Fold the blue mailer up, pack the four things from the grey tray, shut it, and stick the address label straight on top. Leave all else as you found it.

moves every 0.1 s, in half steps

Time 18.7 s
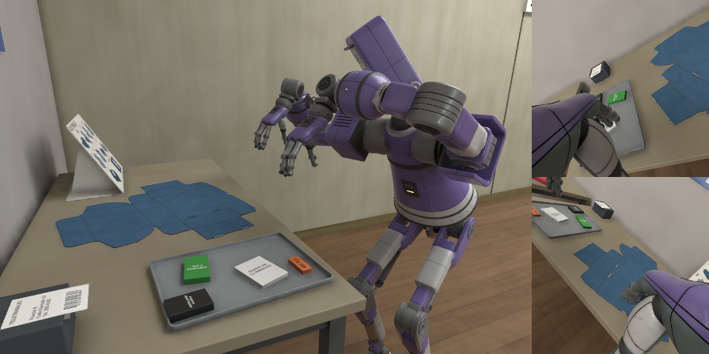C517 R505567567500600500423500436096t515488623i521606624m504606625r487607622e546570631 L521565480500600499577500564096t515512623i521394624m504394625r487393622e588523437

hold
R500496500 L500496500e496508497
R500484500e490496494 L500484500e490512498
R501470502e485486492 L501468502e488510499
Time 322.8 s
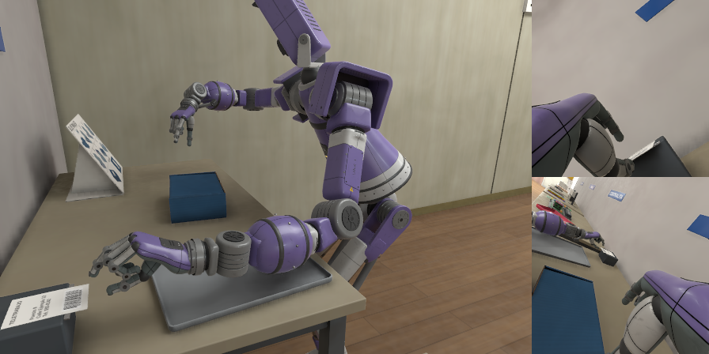C517 R424561557493596471477471407058t515497625i515597625m506544574r490540566e484532644 L430587380421549464545587520016t515475624i515432625m506457574r490460566e540588443

Le487506515
Le473514531
Le461516543
Le452514549
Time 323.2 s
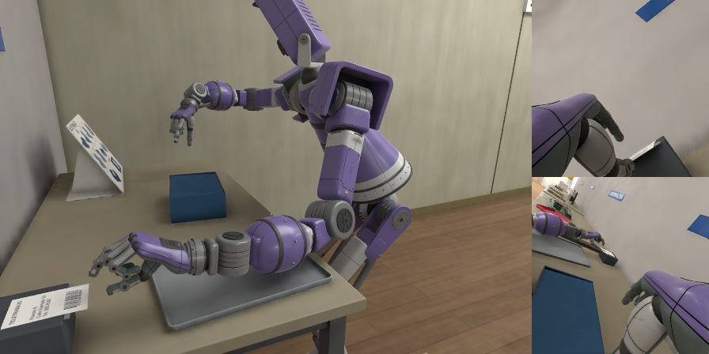C517 R424561557493596471477471407058t515497625i515597625m506544574r490540566e484532644 L430587380420549464544587520016t515475624i515432625m506457574r490460566e535590448

Le444508551
Le438504552
Le433496550
Le431488546
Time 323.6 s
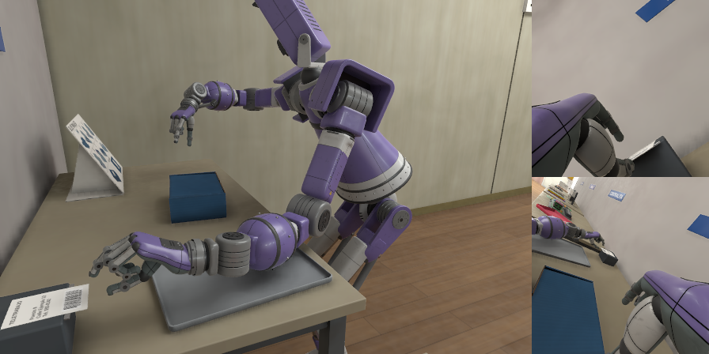C517 R424561557493596471477471407058t515497625i515597625m506544574r490540566e484532644 L430587380420549464544587520016t515475624i515432625m506457574r490460566e523591459

Le431478542
Le431472537
L500500500e429464532
Le431458526
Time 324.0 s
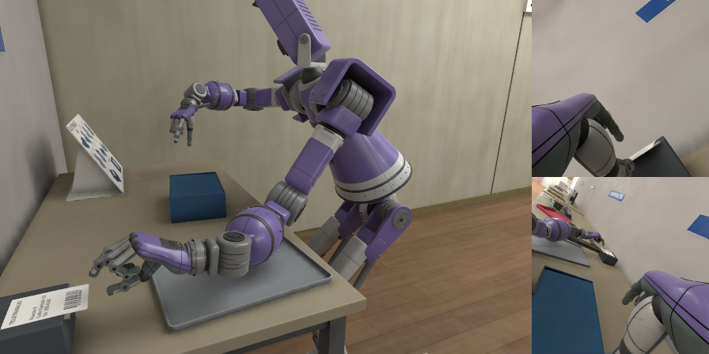C517 R424561557493596471477471407058t515497625i515597625m506544574r490540566e484532644 L430587380420549464544587520016t515475624i515432625m506457574r490460566e509585467

Le435452517
Le439448511
Le443442505
L500502500e445438500
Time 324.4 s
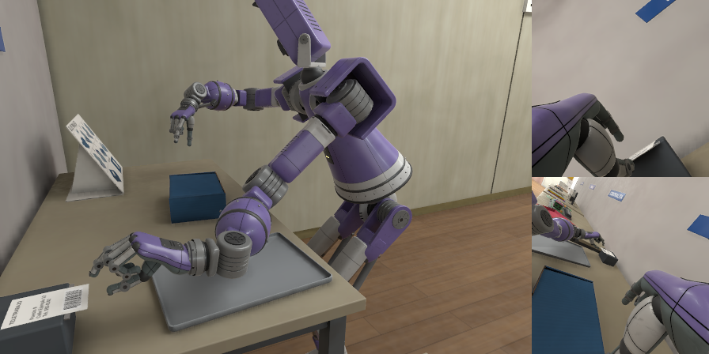C517 R424561557493596471477471407058t515497625i515597625m506544574r490540566e484532644 L430587380420548464544588520016t515475624i515432625m506457574r490460566e496575469

Le450436493
Le456434487
Le462430480
Le468428475
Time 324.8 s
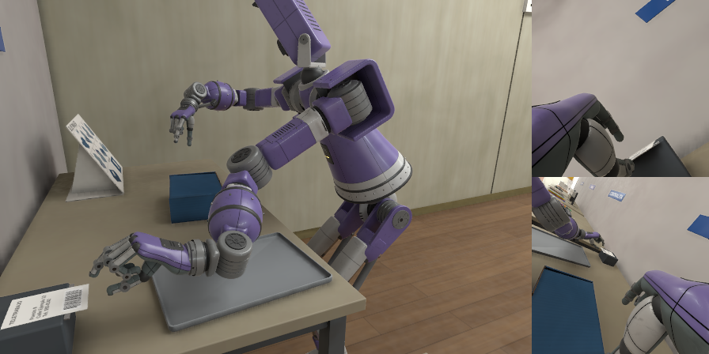C517 R424561557493596471477471407058t515497625i515597625m506544574r490540566e484532644 L430587380420548464544588520016t515475624i515432625m506457574r490460566e487561467

Le475430470
L500500500e484450476
hold
hold
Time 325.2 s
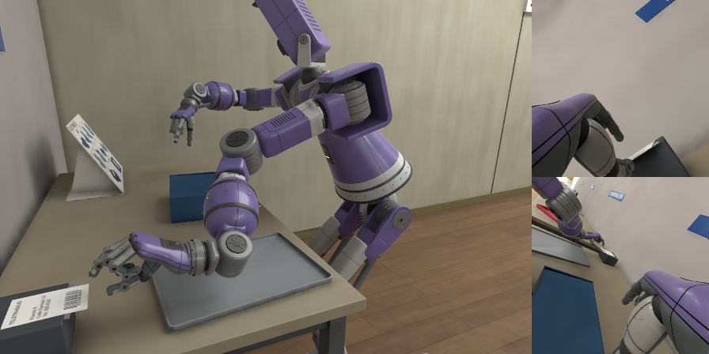C517 R424561557493596471477471407058t515497625i515597625m506544574r490540566e484532644 L430587380420548464544588520016t515475624i515432625m506457574r490460566e483551463

hold
L492514493498500505500
L481526489496500511500
L479526488
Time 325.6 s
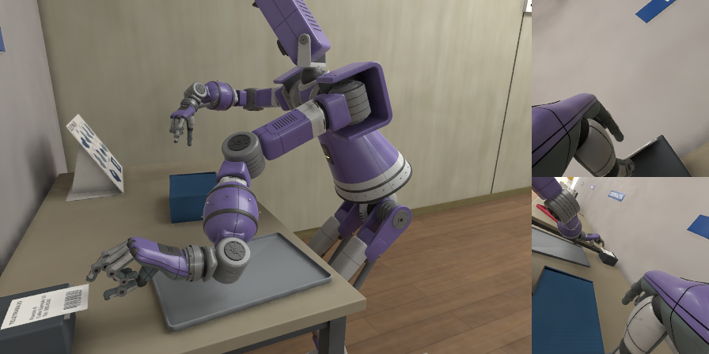C517 R424561557493596471477471407058t515497625i515597625m506544574r490540566e484532644 L428589379419545463541589519016t515475624i515432625m506457574r490460566e485554460

L480514490498500505500
L480504492
L482504491
L488502494
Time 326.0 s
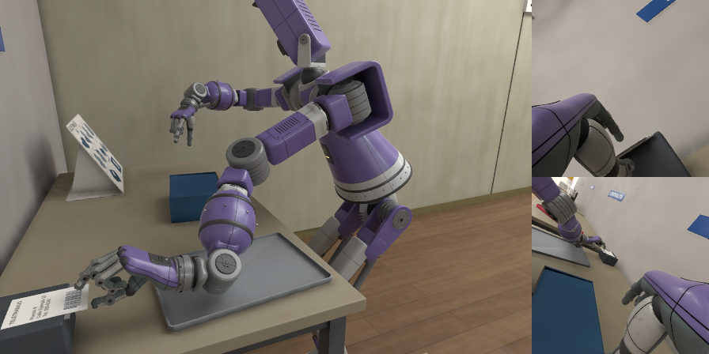C517 R424561557493596471477471407058t515497625i515597625m506544574r490540566e484532644 L424591377418543463539590518016t515475624i515432625m506457574r490460566e488556457

hold
hold
Lt500497500i499501500
Lt500495500i499503500
hold
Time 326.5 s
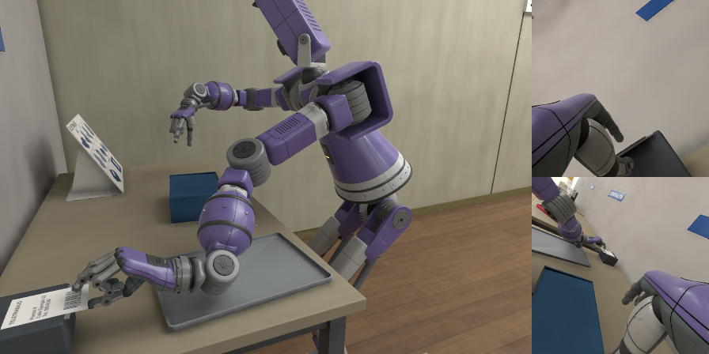C517 R424561557493596471477471407058t515497625i515597625m506544574r490540566e484532644 L423591377418543463539590518012t515472624i515433625m506457574r490460566e488556456

Lt500496500i500504500
Lt500497500i500504500
Lt500497500i500504500
Lt500497500i500504500
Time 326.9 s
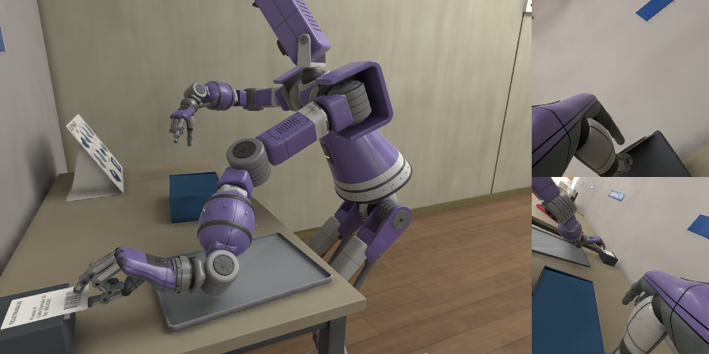C517 R424561557493596471477471407058t515497625i515597625m506544574r490540566e484532644 L423591377418543463539590518006t515468624i515438625m506457574r490460566e488556456

Lt500497500i501504500
Lt500497500i501504500
Lt500497500i501504500
Lt500497500i500504500
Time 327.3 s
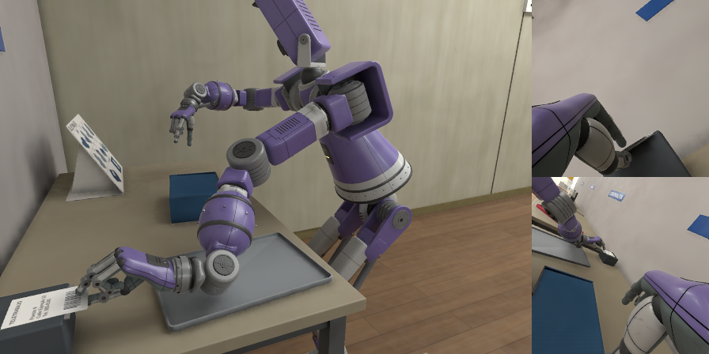C517 R424561557493596471477471407058t515497625i515597625m506544574r490540566e484532644 L423591377418543463539590518000t515464624i516443625m506457574r490460566e488556456

Lt500496500i500504500
Li500504500
Lt500496500i501504500
Lt499496500i500502500
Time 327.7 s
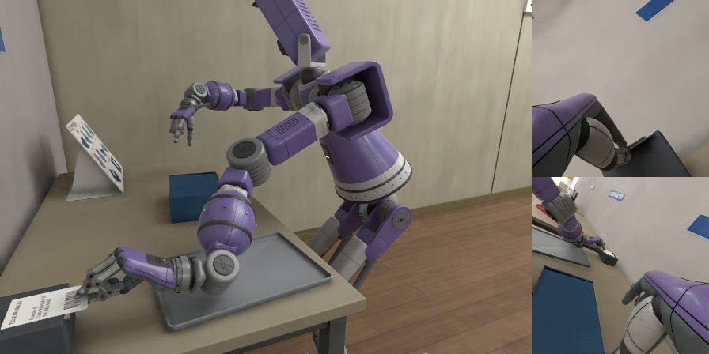C517 R424561557493596471477471407058t515497625i515597625m506544574r490540566e484532644 L424591377418543463539590518000t515461625i517446626m506457574r490460566e488556456

Lt500497499i501504499r500500499
L497500499t500494497i501507497m500500497r500500497
hold
Lt501492498i501508498m500500497r500500497
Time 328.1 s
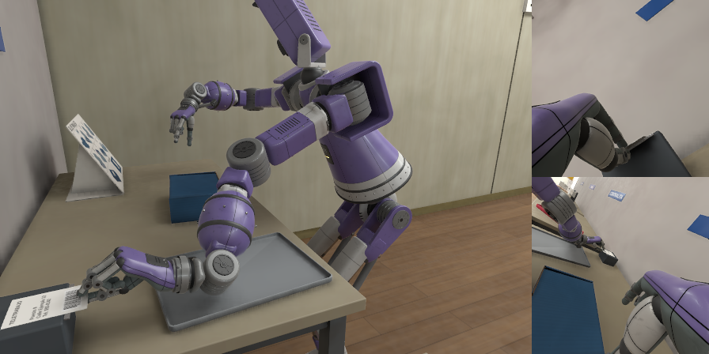C517 R424561557493596471477471407058t515497625i515597625m506544574r490540566e484532644 L423591377418543463539590518000t515461624i517447625m506457571r490460563e488556456

Li501508498m500500497r500500497
Lm500500497r500500497
Lm500500497r500500497
Lm500500497r500499498
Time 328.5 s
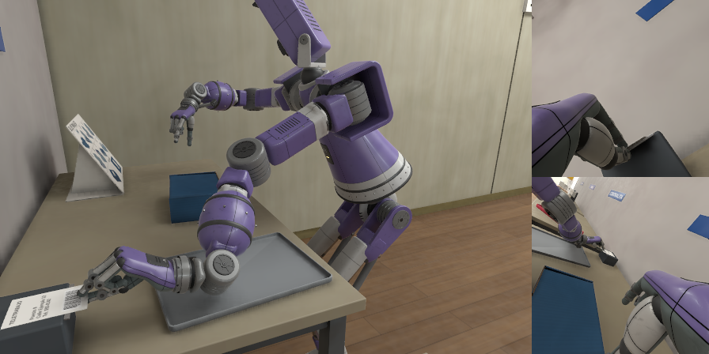C517 R424561557493596471477471407058t515497625i515597625m506544574r490540566e484532644 L423591377418543463539590518000t515460624i516447626m506456567r490460560e488556456

L500500500m500500497r500499498
L501490502499500503500m500499498
L504478503
L506464504498500505500m500499499r500499499e487480506
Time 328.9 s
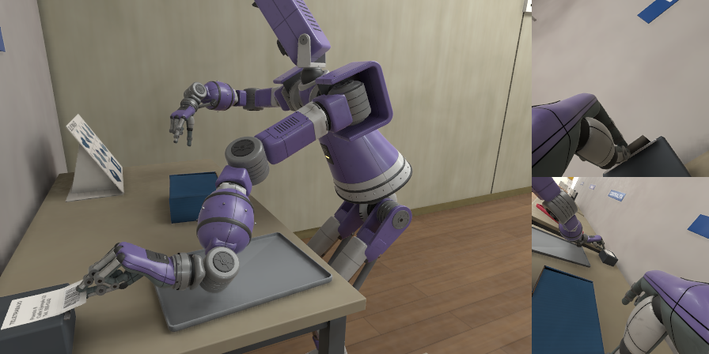C517 R424561557493596471477471407058t515497625i515597625m506544574r490540566e484532644 L424588377417542463538591517000t515459624i516448626m506456565r490459558e487555457

L511452504495500509500e486474507
L511440504494500512500
L508436503496500511500
L507428501494500512500
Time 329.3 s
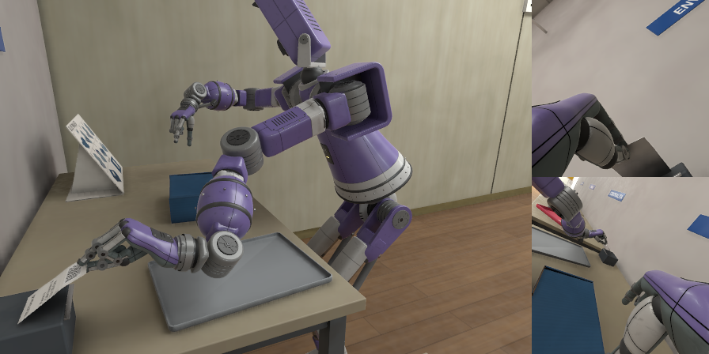C517 R424561557493596471477471407058t515497625i515597625m506544574r490540566e484532644 L426575378414534462531594515000t515459624i516448626m506455564r490458557e484550460

L506436504494500512500e486470509
L505458502
L501484502
hold
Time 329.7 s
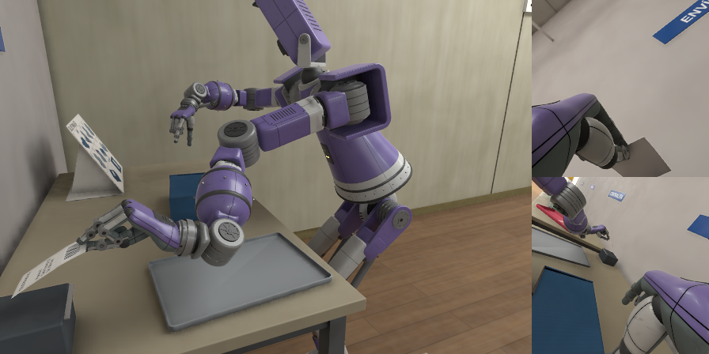C517 R424561557493596471477471407058t515497625i515597625m506544574r490540566e484532644 L426568378413530461527595512000t515459624i516448626m506455564r490458557e482546461

hold
hold
B497497500
B493491500
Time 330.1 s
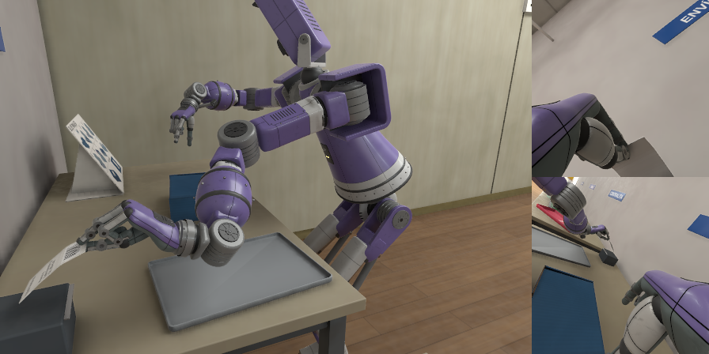C517 R424561557493596472477471407058t515497625i515597625m506544574r490540566e484532644 L426568378413530461527595513000t515459624i516448626m506455564r490458557e482546462

B487484500
L502496504 B482478500
B477472500
L503498501 B474468500
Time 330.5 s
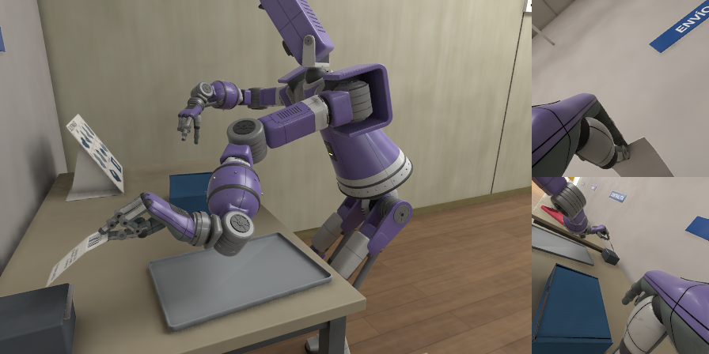C517 R429561567493596472477471407058t515497625i515597625m506544574r490540566e488532654 L431568388413530461527595513000t515459624i516448626m506455564r490458557e487546471

B472465500
B471464500
B470463500
B472465500
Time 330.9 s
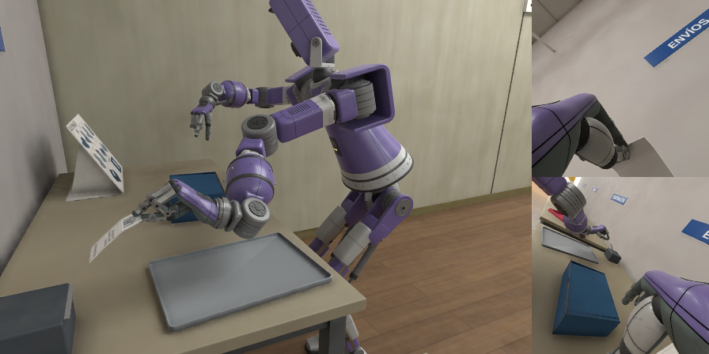C517 R437561587493596471477470407058t515497625i515597625m506544574r490540566e496532671 L439568408413530461527596512000t515459624i516448626m506455564r490458557e494546489

B473466500
B476470500
B480475499
B484481499
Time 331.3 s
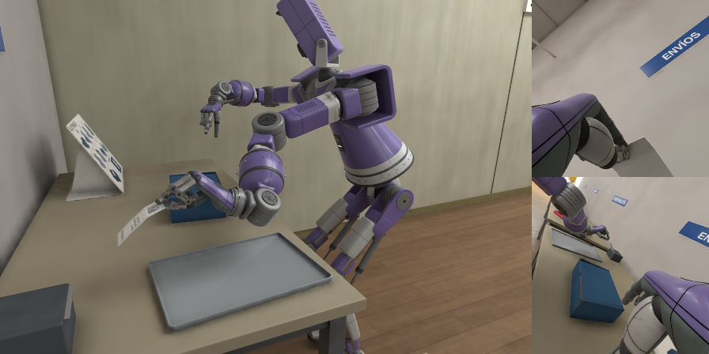C517 R443561602493595471477470407058t515497625i515597625m506544574r490540566e502532686 L445568423413529461527596512000t515459624i516448626m506455564r490458557e500546504

B489487500
B494493501
hold
hold
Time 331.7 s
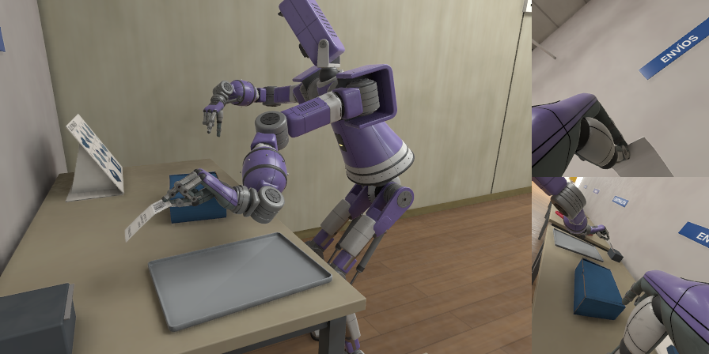C517 R444561604493596471477470407058t515497625i515597625m506544574r490540566e504532691 L447568425413530461527596512000t515459624i516448626m506455564r490458557e502546508

hold
hold
hold
hold
hold
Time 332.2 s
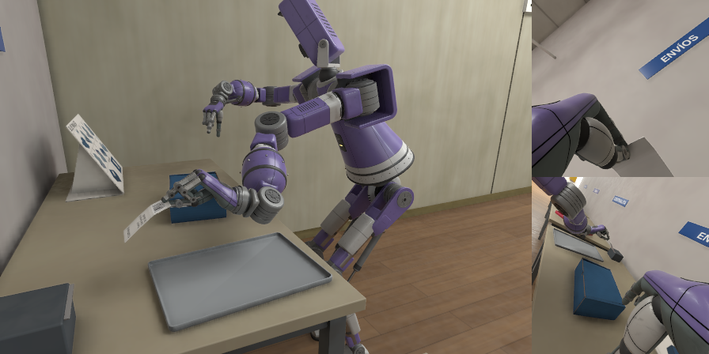C517 R444561604493596471477471407058t515497625i515597625m506544574r490540566e504532690 L447568425413530461527596512000t515459624i516448626m506455564r490458557e502546508

Le502508504
Le507532514
L500500500e513556523
Le518568525
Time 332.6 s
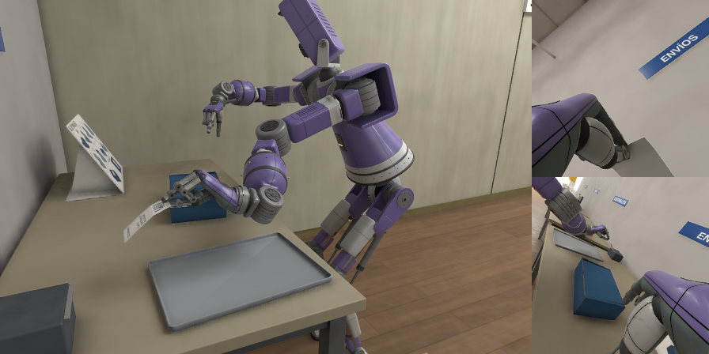C517 R444561604493596471477471407058t515497625i515597625m506544574r490540566e504532691 L447568425413530461527595513000t515459624i516448626m506455564r490458557e504551511

Le526570521
Le532568516
Le537566509
Le542562504
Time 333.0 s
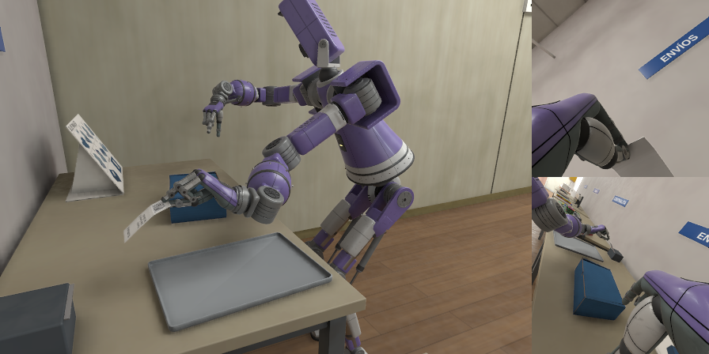C517 R444561604493596471477471407058t515497625i515597625m506544574r490540566e504532691 L447568425413530461527595513000t515459624i516448626m506455564r490458557e510565514

L502500499e546562498
Le549558492
Le554556488
L500498500e558548481
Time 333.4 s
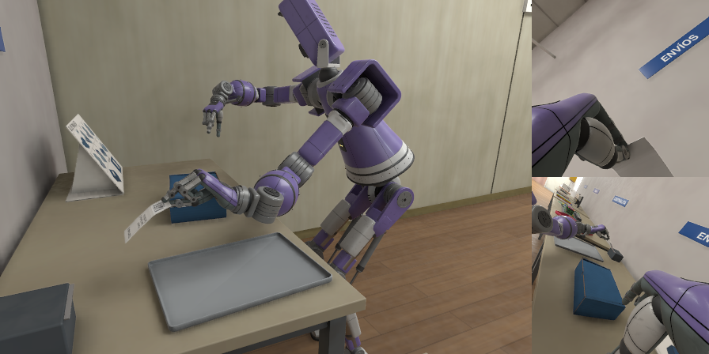C517 R444561604493596471477471407058t515497625i515597625m506544574r490540566e504532691 L447568425413530461527595513000t515459624i516448626m506455564r490458557e520577513

Le558542477
Le561538471
L500500500e562532466
Le560524463
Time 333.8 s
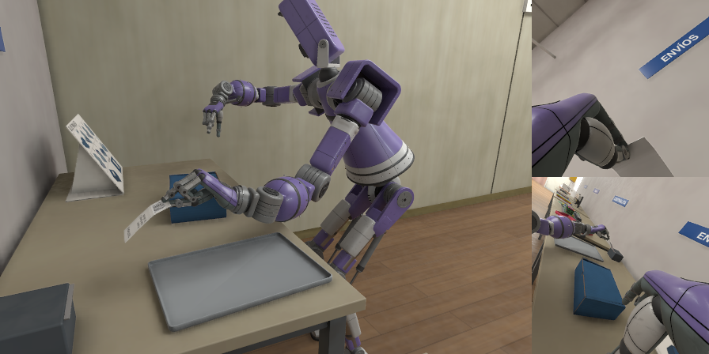C517 R444561604493596471477471407058t515497625i515597625m506544574r490540566e504532691 L447568425413530461527595513000t515459624i516448626m506455564r490458557e532585507

Le559516461
Lt502495498e556510460
Le552506460
L499500503e546502462
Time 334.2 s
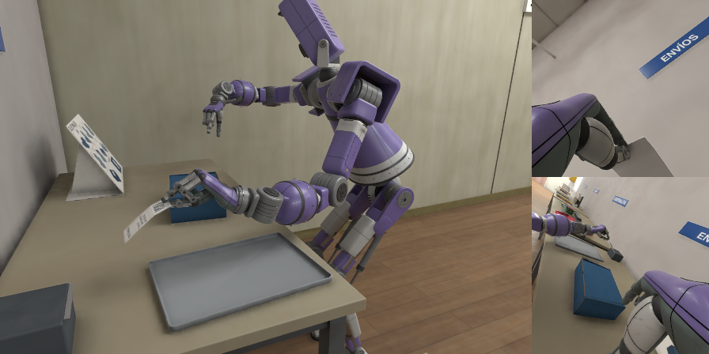C517 R444561604493596471477471407058t515497625i515597625m506544574r490540566e504532691 L447568425413530461527595513000t516459624i516448626m506455564r490458557e544588499

R494502483 L499494531e546510485
R486506460500502500500 L500490575503502501500
R481512445500504500500 L499488605504504500500
R479512441 L499488609505504502500
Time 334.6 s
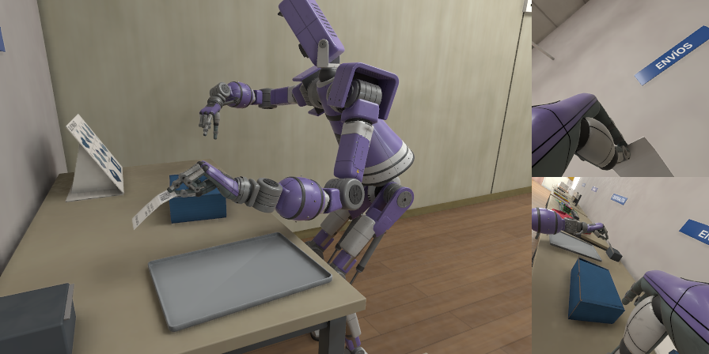C517 R441563596493596472475471408058t515497625i515597625m506544574r490540566e499535687 L446566441413531463527595514000t516459624i517448626m506455564r490458557e555591498

R480510439500504500500 L498490612504504503500
R481510441 L499492609504504503500
R480510443501504502500 L499496609504506500500e540502492
R480510443 L499500609504506500500e529504500
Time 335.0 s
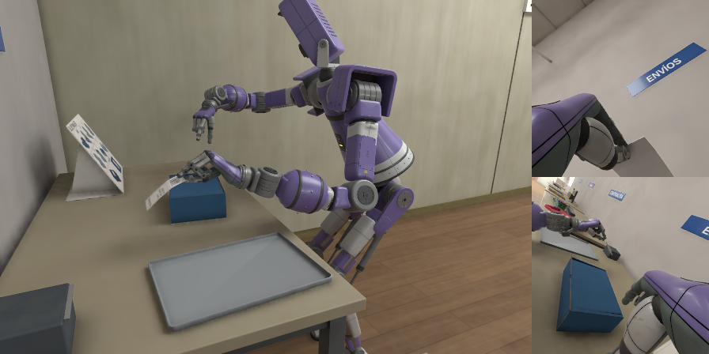C517 R437565584492596472473471408058t515497625i515597625m506544574r490540566e491538678 L446565464411531466527595517000t516459624i517448626m506455564r490458557e565593498

R479510441498504501500 L500504611504504500500e517512521
R479512441 L500504611504504500500e507518539
R479512441500504500500 L498506612504504500500e503520547
R481510441 L499506609504504503500e499520554
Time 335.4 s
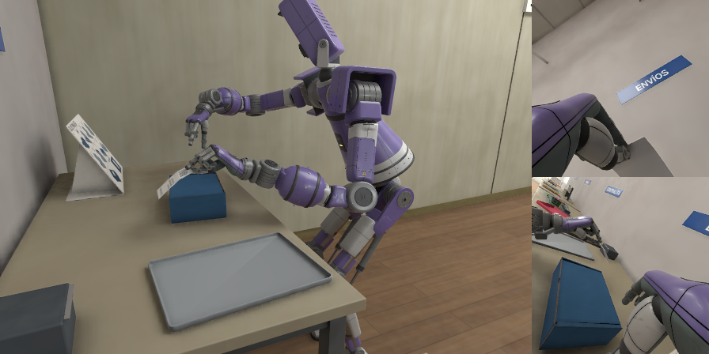C517 R433567573492596472471471409058t515497625i515597625m506544574r490540566e484541669 L446566484411532469527594519000t516459624i517448626m506455564r490458557e568596504

R481510441501504502500 L499506609504504503500
R479510441 L500506611504504500500
R480510443498504501500 L499508609504504500500e494512547
R481510441498504501500 L498508612504504500500e490504520
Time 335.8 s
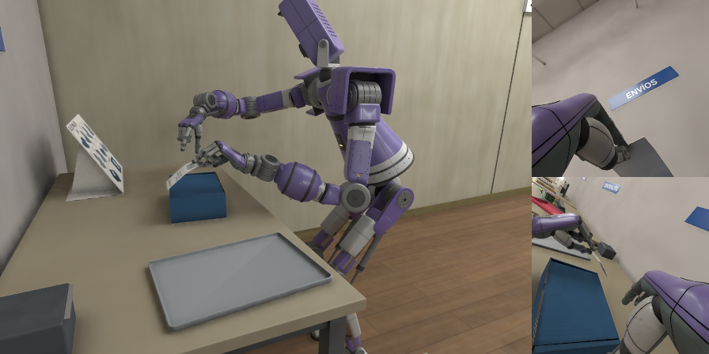C517 R429570560491596472469470410058t515497625i515597625m506544574r490540566e479543658 L446568510409532472527594522000t516459624i517448626m506455564r490458557e567600516

R481510441500504500500 L498506612504504500500e481498498
R480510443500504500500 L498506607504504500500e474494492
R485508459 L498506576e479496492
L500502538
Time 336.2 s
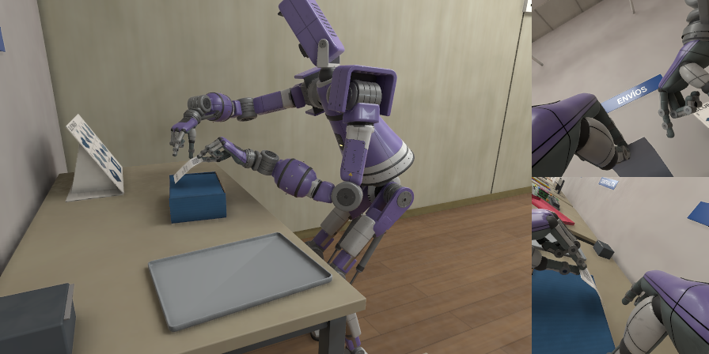C517 R425571550491596472467471410058t515497625i515597625m506544574r490540566e475543648 L446569528409533475527593523000t516459624i517448626m506455564r490458557e563599516

hold
hold
R502504466 L506518504497504499500
R501510433e486498447 L512536507495506498500
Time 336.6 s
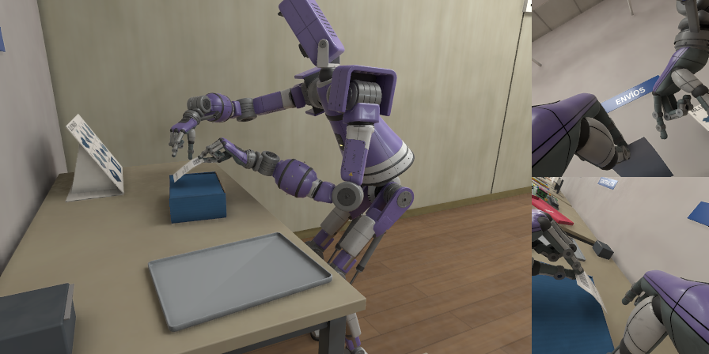C517 R425572545490595472467470410058t515497625i515597625m506544574r490540566e474544646 L447571530409533476528594522000t516459624i517448626m506455564r490458557e563599516

R504514414 L512544506496506495500
R503512417 L507538501497504495500
R502512420 L505534502502502490500
R502512420 L508530503504500485500
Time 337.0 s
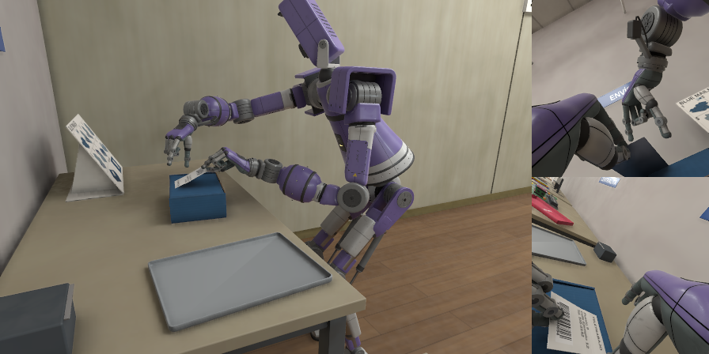C517 R426575528491596472467471410058t515497625i515597625m506544574r490540566e472544631 L448579530410538478533592520000t516459624i517448626m506455564r490458557e567600515

R503516423 L508528503505500482500
R503518432 L508524503505500482500
R504524452 L504514500503500488500
R504528467
